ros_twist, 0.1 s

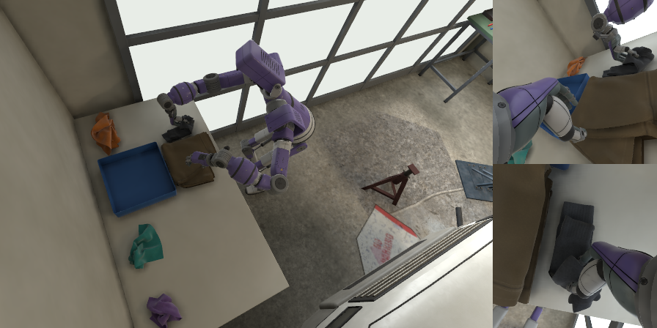R 551 -79 40, -84 7 -54, 54 -5 -84, 9, tips 15 33 124, 21 56 125, 4 57 124, -13 53 122. L 526 265 164, 15 -8 -99, -85 50 -17, 51, tips 15 -14 124, 21 -80 126, 4 -80 126, -12 -81 122. Base. Camera 601 943 1469, -22 -43 -87, -97 20 15

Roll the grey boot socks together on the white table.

right_twist: {linear: {x: 0.007, y: 0.021, z: -0.006}, angular: {x: -0.01, y: -0.15, z: 0.36}}
right_gripper: {position: 0.000}
right_thumb: {thumb_x: 0.000, thumb_y: 0.000, thumb_z: 0.000}
right_index: {index_x: 0.000, index_y: 0.000, index_z: 0.000}
right_middle: {middle_x: 0.000, middle_y: 0.000, middle_z: 0.000}
right_ring: {ring_x: 0.000, ring_y: 0.000, ring_z: 0.000}
left_twist: {linear: {x: 0.000, y: 0.000, z: 0.000}, angular: {x: 0.00, y: 0.00, z: 0.00}}
left_gripper: {position: 0.052}
left_thumb: {thumb_x: 0.000, thumb_y: 0.000, thumb_z: 0.000}
left_index: {index_x: 0.000, index_y: 0.000, index_z: 0.000}
left_middle: {middle_x: 0.000, middle_y: 0.000, middle_z: 0.000}
left_ring: {ring_x: 0.000, ring_y: 0.000, ring_z: 0.000}
cmd_vel: {linear: {x: 0.000, y: 0.000}, angular: {z: 0.00}}
